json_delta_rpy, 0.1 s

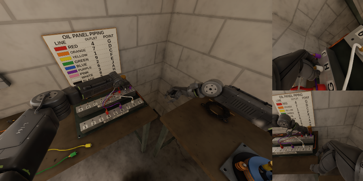R 500 -173 178, -22 65 -73, 97 22 -10, 17, tips 13 19 105, 13 60 105, 5 36 62, -8 34 56, -18 33 50. L 692 84 78, 20 20 -96, -79 61 -4, 0, tips 5 -35 102, 14 -55 106, 6 -38 53, -9 -36 47, -19 -35 43. Base. Head 0 42. Camera 134 -4 572, 74 0 -67, 0 -100 0

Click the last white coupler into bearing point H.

{"right": {"grip": 0.20}, "left": {"position": {"x": 0.8, "y": -0.9, "z": 3.4}}}
